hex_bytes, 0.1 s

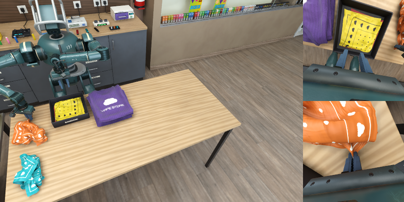R -817 1089 832, -1 100 0, -100 -1 4, 3. L -568 904 993, 4 99 -10, -91 0 -42, 35. Base. Camera 1102, 4 72 70, 100 -6 0

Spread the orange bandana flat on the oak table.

800800800800800800FFF800800800800800800AE3800800800
